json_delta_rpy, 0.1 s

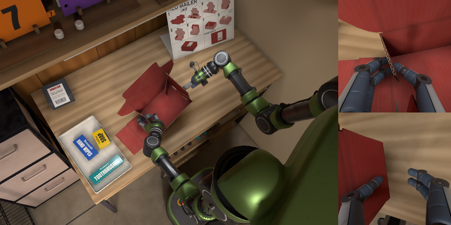R 563 -129 925, 25 29 -92, 10 -96 -27, 53, tips 0 -33 144, 12 37 147, -12 36 147. L 576 126 853, 81 -7 -58, -4 -100 6, 0, tips 0 5 143, 12 -17 148, -12 -6 146. Base. Camera 122 432 2094, 30 -31 -90, -59 -80 8

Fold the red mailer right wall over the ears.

{"right": {"grip": 0.70}}
